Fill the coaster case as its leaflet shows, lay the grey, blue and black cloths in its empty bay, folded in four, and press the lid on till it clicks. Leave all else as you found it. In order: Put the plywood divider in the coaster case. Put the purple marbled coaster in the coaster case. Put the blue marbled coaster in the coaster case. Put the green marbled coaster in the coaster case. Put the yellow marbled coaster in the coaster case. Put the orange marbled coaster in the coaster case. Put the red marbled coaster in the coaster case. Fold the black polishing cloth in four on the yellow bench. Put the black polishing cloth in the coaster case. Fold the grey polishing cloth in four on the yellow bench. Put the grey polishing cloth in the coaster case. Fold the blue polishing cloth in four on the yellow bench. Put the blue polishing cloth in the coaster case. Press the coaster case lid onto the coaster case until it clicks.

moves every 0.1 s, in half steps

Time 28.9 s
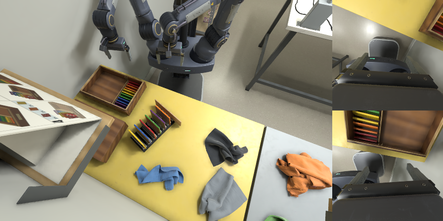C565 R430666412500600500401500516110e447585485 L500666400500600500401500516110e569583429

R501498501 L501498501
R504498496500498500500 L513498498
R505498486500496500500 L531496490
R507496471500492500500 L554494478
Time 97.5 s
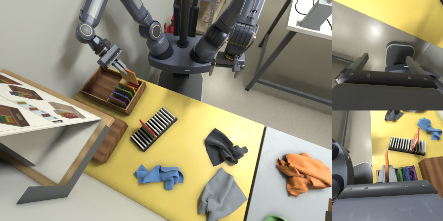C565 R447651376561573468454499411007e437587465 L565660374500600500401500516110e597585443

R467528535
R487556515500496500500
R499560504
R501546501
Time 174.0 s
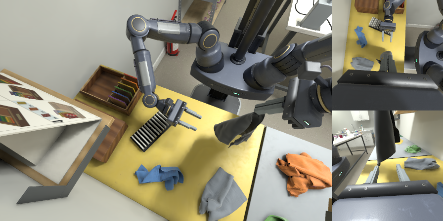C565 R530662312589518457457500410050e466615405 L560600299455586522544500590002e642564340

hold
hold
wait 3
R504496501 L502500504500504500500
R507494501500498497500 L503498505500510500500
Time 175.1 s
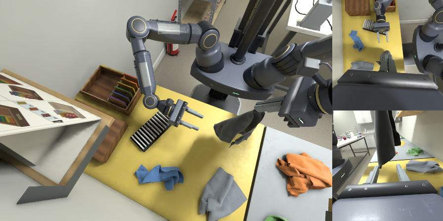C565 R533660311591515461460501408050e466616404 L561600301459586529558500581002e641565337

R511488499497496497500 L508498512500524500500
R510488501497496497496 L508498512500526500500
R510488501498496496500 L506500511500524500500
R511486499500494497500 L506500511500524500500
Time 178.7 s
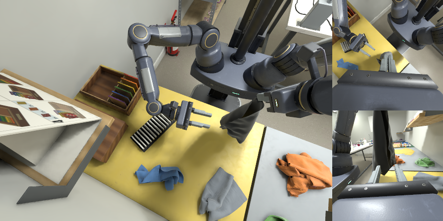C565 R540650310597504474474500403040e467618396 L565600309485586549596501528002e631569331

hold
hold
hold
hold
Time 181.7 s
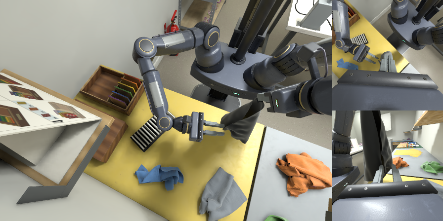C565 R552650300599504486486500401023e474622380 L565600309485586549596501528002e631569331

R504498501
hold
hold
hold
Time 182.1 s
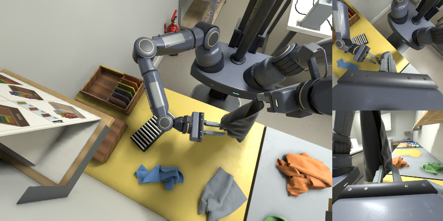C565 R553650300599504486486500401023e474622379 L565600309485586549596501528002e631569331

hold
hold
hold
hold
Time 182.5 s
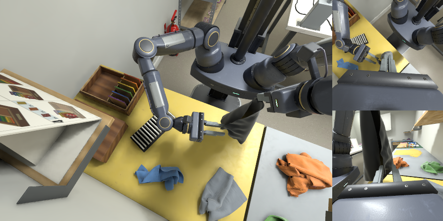C565 R553650300599504486486500401023e474622379 L565600309485586549596501528002e631569331

hold
hold
hold
hold
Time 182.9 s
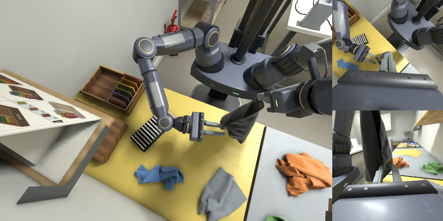C565 R553650300599504486486500401023e474622379 L565600309485586549596501528002e631569331

hold
hold
hold
hold
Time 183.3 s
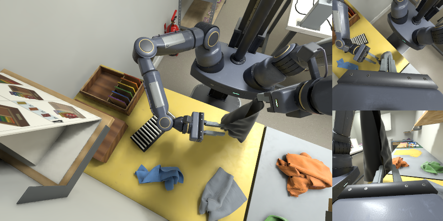C565 R553650300599504486486500401023e474622379 L565600309485586549596501528002e631569331

hold
hold
hold
hold
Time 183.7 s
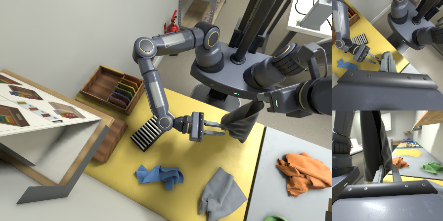C565 R553650300599504486486500401023e474622379 L565600309485586549596501528002e631569331

hold
hold
hold
hold
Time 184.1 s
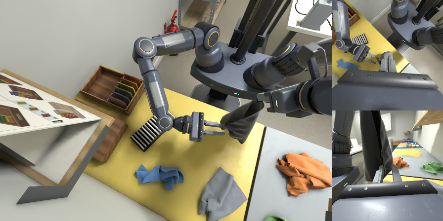C565 R553650300599504486486500401023e474622379 L565600309485586549596501528002e631569331

hold
hold
hold
R507500504
R512500508
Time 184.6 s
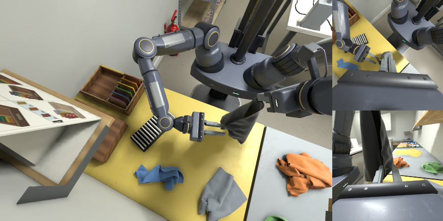C565 R553650300599504486486500401023e474622379 L565600309485586549596501528002e631569331

hold
hold
R501498501
hold
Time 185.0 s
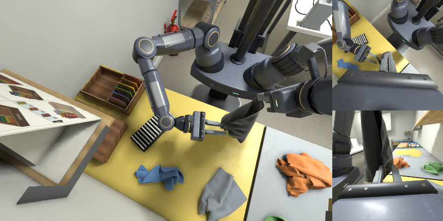C565 R554650301599504486486500401023e474622380 L565600309485586549596501528002e631569331

hold
hold
hold
R501498501500500500477
hold
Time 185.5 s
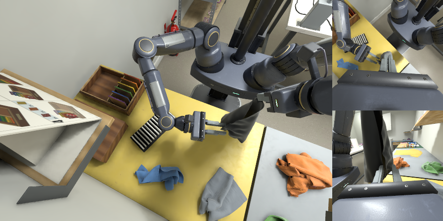C565 R554650301599504486486500401023e474622380 L565600309485586549596501528002e631569331

hold
hold
hold
hold
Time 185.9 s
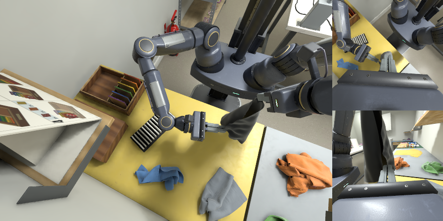C565 R554650301599504486486500401002e474622380 L565600309485586549596501528002e631569331

hold
hold
hold
hold
R500498506502500504500 L503502503499494499500
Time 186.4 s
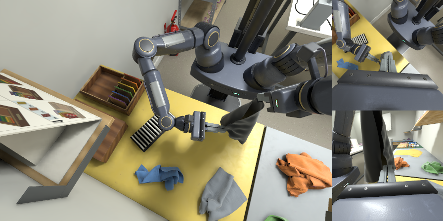C565 R554650301599504486486500401002e474622380 L565600309485586549596501528002e631569331

R498496509502500510500 L504506501497486497500
R498494511502502515500 L507510501496478496500
R497492513503504518500 L510512501494472495500
R495492514504504520500 L511514502493470493500
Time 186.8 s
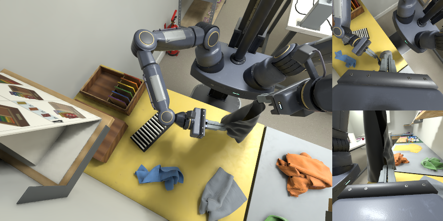C565 R553649302598513485485501401002e474615382 L566602309481588544591499541002e635567334

R494494516504504520500 L511514502493468493500
R492494515504504520500 L510514501494470495500
R492492515504504520500 L511514499494468495500
R494492516506504521500 L511516499493468493500
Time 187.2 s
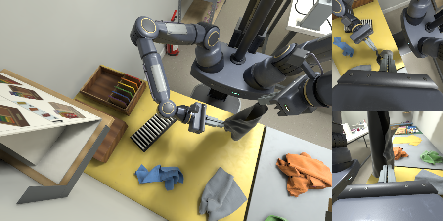C565 R551647306594529482481501402002e476605386 L568606309476591534578497563002e641564339

R494492516506504521500 L511514499493468493500
R492492515504504520500 L510514501494470495500
R492492515504504520500 L511514499495468493500
R494492516504504520500 L511514499494468492500
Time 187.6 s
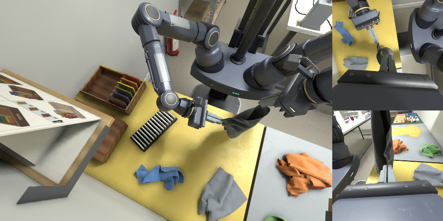C565 R550646308589541481479501402002e480595391 L570609309474593526564497577002e645562345

R494490516504504520500 L513514501493468493500
R494492516504504520500 L511514502494470495500
R492492515504504520500 L513514501494470495500
R492492515506504521500 L511514499493470493500
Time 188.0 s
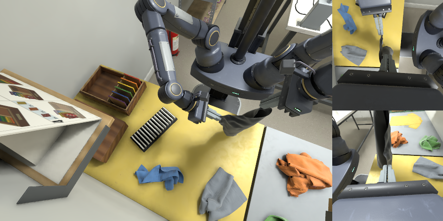C565 R548645311581555480475501403002e485587395 L573612309474595514543498590002e648561349

R492492515506504521500 L511512499493468493500
R492490515504504520500 L513512501495468493500
R491492516504504520500 L511512502498468493500
R491490516504504520500 L510512504500468494500
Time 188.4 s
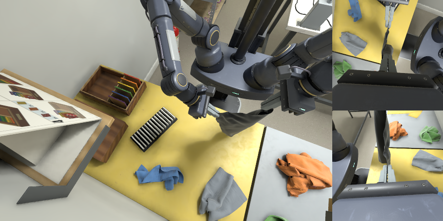C565 R546643314572567480473500404002e490579399 L575615308476597506521499598002e651560353

R493490517506504521500 L510512504502468494500
R493490517507504519500 L510512504502468494500
R494490519507504519500 L509510502502468494500
R494490519507504519500 L510510504502468494500
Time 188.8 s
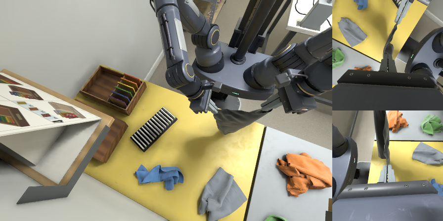C565 R544641318561577481470501405002e496574402 L576618309479598502498497600002e651560354

R494488519507504519500 L510512504502468494500
R494488519507504519500 L510512504502468494500
R494488519507504519500 L509510505502470494500
R493488520507504519500 L509510505502468494500
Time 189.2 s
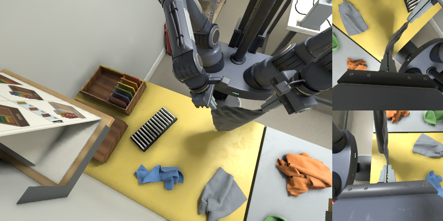C565 R543639321549586483467501406002e501569405 L578620309483599500475496597002e652559355

R493488520508504518500 L510510504502468494500
R494488519508504518500 L510512504502468494500
R494488519508504521500 L510512504502468494500
R494488519507504519500 L509510505502468494500
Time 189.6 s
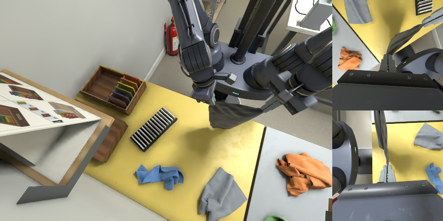C565 R541637324538591487464501407002e505566407 L580623310487599499456495590002e652559355

R493488520507504519500 L510510506502468494500
R493488520508504518500 L510512506502468494500
R493486520507504519500 L510512504502468494500
R493486520507504519500 L510510504502468494500
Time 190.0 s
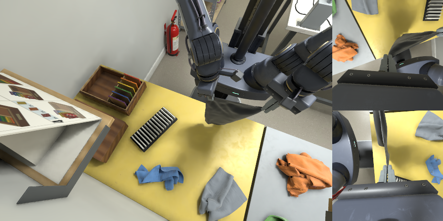C565 R540634329524597491461501408002e508564409 L582625310492600498434496575002e651559355

R493486520508504521500 L509510505502468494500
R493486520510504519500 L510510506502468494500
R493486520508504518500 L510512506502468494500
R493486520507504519500 L512512505502468494500
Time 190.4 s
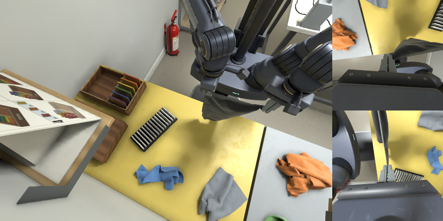C565 R538632332510599496459501409002e510563409 L584628311497600499419498558002e651559355

R491486519507504519500 L510510504502470494500
R493490517507504517500 L510508504502474494500
R494492513505502512500 L507506504501482496500
L506502502500490497500
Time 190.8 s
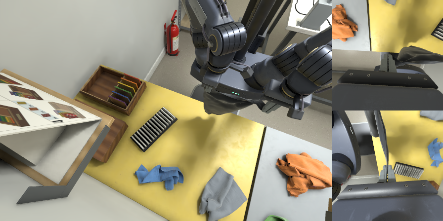C565 R537630335500600500457500410002e512563409 L585630312500600500410500544002e650559355

hold
hold
hold
hold
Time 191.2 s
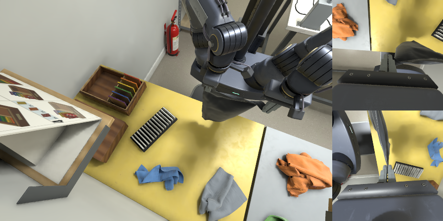C565 R537630335500600500457500410002e512563409 L585630312500600500410500543002e650559355

hold
hold
hold
hold
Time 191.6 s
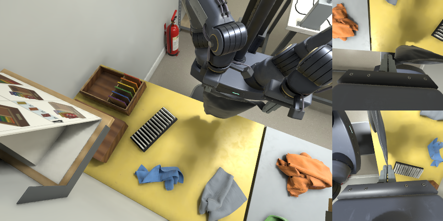C565 R537630335500600500457500410002e512563409 L585630312500600500410500543002e650559355

hold
hold
hold
hold
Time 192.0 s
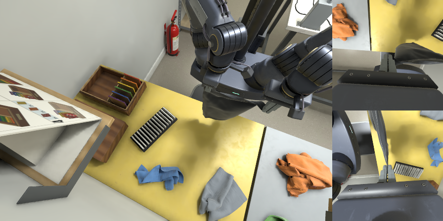C565 R537630335500600500457500410002e512563409 L585630312500600500410500543002e650559355

hold
hold
hold
hold
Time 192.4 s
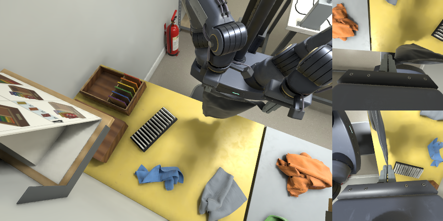C565 R537630335500600500457500410002e512563409 L585630312500600500410500543002e650559355

hold
hold
hold
hold
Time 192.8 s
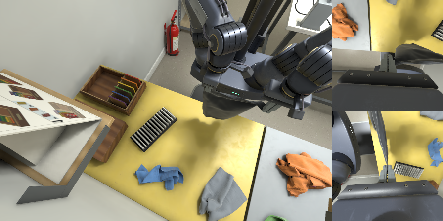C565 R537630335500600500457500410002e512563409 L585630312500600500410500543002e650559355

hold
hold
hold
hold
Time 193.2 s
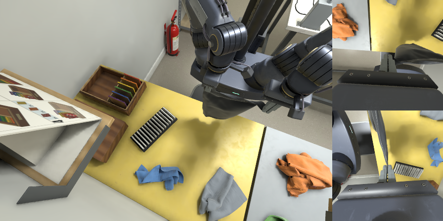C565 R537630335500600500457500410002e512563409 L585630312500600500410500543002e650559355

hold
hold
hold
hold
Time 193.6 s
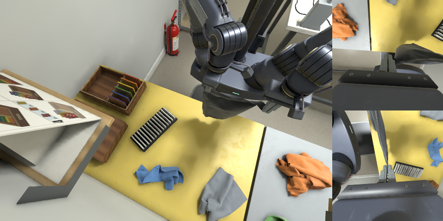C565 R537630335500600500457500410002e512563409 L585630312500600500410500543002e650559355

hold
hold
hold
hold
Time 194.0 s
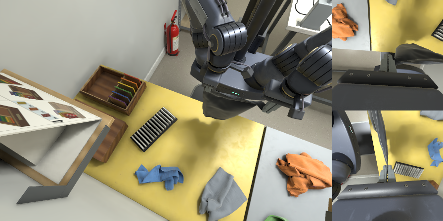C565 R537630335500600500457500410002e512563409 L585630312500600500410500543002e650559355

hold
hold
hold
hold
hold
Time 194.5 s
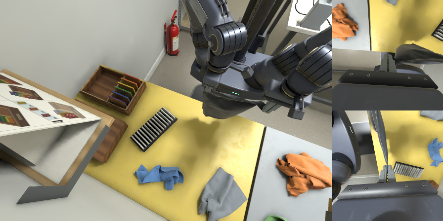C565 R537630335500600500457500410002e512563409 L585630312500600500410500543002e650559355

hold
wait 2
R503492497498502496500 L499502499497504500500
R505484488495502493500 L497506495496506502500
R507472477494500489500 L494510492493510505500
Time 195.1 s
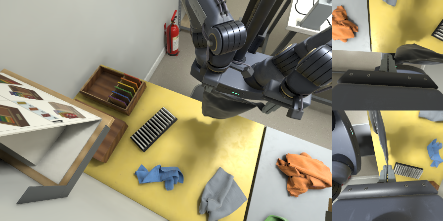C565 R537628334502600499456500410002e512563409 L585630311499600498411500545002e650559355

R512466471492500485500 L492512491492514506500
R514462467492500482500 L491512489489516506500
R514462467492500482500 L489512488489514506500
R514462467492500482500 L489512488489514506500
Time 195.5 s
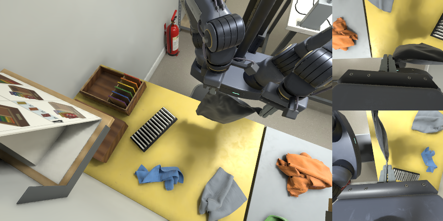C565 R539621327514599494457500410002e511563406 L583633308495600492416500554002e650559355

R514462467490502481500 L489512488491514508500
R514462467489502482500 L491512489491514508500
R514462467490500484500 L491512489491514508500
R511470472493500486500 L492510491492512503500
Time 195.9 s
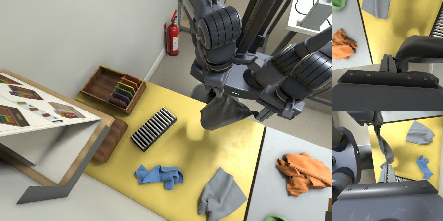C565 R542613320526596487456500410002e510565403 L580636305488598486422500562002e651559355

R509476481495500490500 L494508495495508503500
R505486491497500495500 L496504499497504503500
R503494500 L500500500499502501500
L501498501
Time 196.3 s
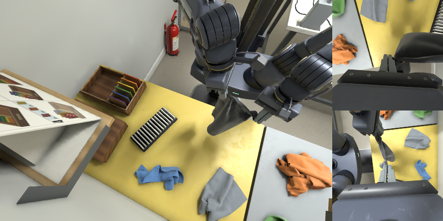C565 R543610317531594485457500410002e509565402 L579637304486598484424500565002e651559355

hold
hold
L501500501500500500539
hold
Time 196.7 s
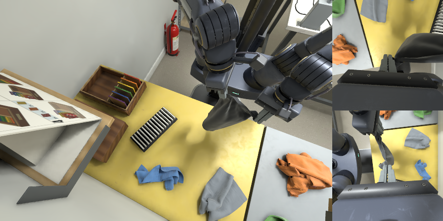C565 R543610317531594485457500410002e509565402 L580637304486598484424500566002e651559355

hold
hold
hold
L500498503
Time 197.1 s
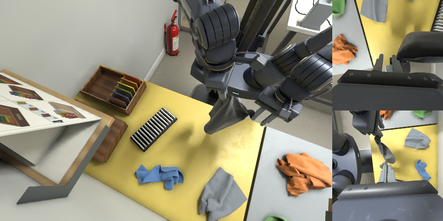C565 R543610317531594485457500410002e509565402 L580637304486598484424500566024e651559355

hold
hold
hold
hold
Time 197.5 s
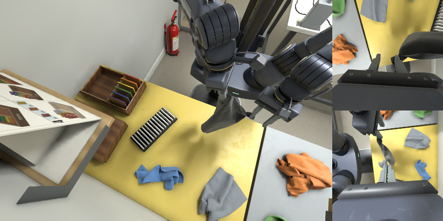C565 R543610317531594485457500410002e509565402 L580637304487598484424500566041e651559355

hold
R501498499499502499500 L503500500497504503500
R504496496 L505502497493508507500
R505492494498500496500 L510506495491514513500
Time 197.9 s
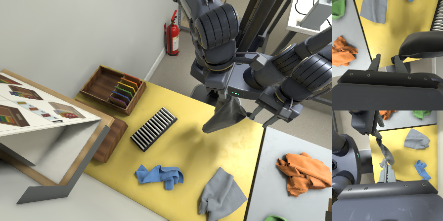C565 R543610316531594485456500410002e509565402 L580637304484597483426500568041e652559356

R505490491497500495500 L511506494488518519500
R504490490495500493500 L511506494487520521500
R506492490497500495500 L511506494486520519500
R506492490497500495500 L509508492487520518500
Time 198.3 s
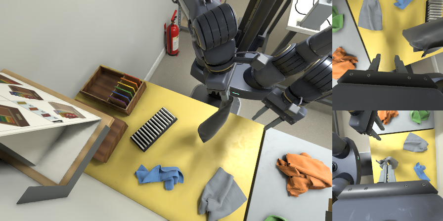C565 R544609314535592483456500410002e509566400 L582639302468592478436497577041e659560361

R506492490497500495500 L509506492488520519500
R504492490497500495500 L511506494488520519500
R505490491498502493500 L512506495486520519500
R506490490498502493500 L511506494486520519500
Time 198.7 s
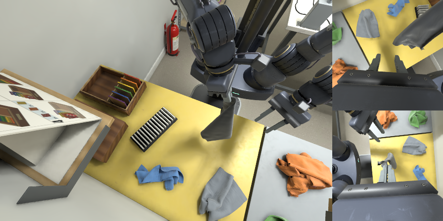C565 R545607312539590481456500410002e508567399 L584641301453585475448496586041e663560366

R505490488495500493500 L511506494487520521500
R505492488495500493500 L511504494488520519500
R505492491497500495500 L510504495487522518500
R505492491497500495500 L507506495488520519500
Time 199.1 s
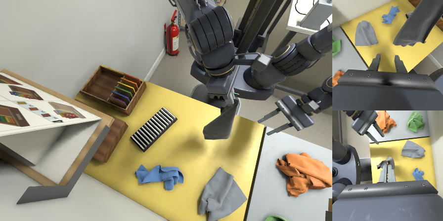C565 R546606309543588479456500410002e508567397 L586642299439575476462498592041e664560368

R506490490497500495500 L503508497490518523500
R505490488497500495500 L499510499493518526500
R505490491497500495500 L494508500494518524500
R504490490497502495500 L492510501496516526500
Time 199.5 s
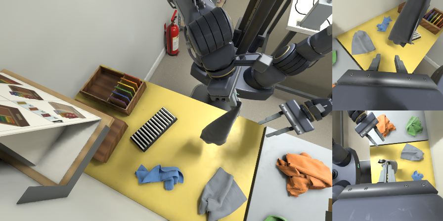C565 R547604307546586478457500410002e507568396 L586644298426564480472497596041e661560364

R504492490497502495500 L492508501497516527500
R505492491497500495500 L493508499497516527500
R505492491497500495500 L494508498496516526500
R504490490497500495500 L494508498496516526500
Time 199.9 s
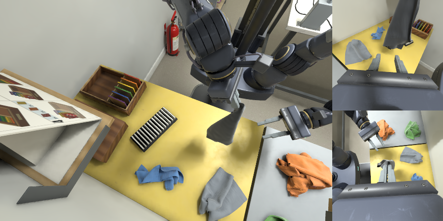C565 R548603304549584476456500410002e507569394 L585646298413549489484495599041e656561353

R505490488497500492500 L494508500496516526500
R506490490 L494508500497514527500
R505490491497500495500 L496508502497514527500
R505490491497500495500 L497510500497516527500
